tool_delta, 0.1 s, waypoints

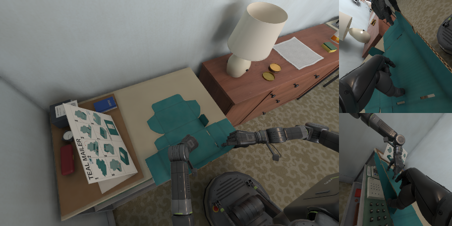R 333 773 248, -54 84 -2, -84 -54 -3, 38, tips 15 10 124, 15 83 125, 6 44 75, -10 40 66, -22 39 60. L 124 811 249, -14 97 18, -81 -1 -59, 49, tips 15 -3 124, 15 -91 126, 6 -43 74, -10 -40 66, -21 -39 60. Base. Camera 1629, 3 87 50, 100 -4 0

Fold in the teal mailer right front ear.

R479525503500501499499t499500500m500500500r500500500l500500500 L507505511496502501486t500500500i506511501m500500500r500500500l500500500 B500500500
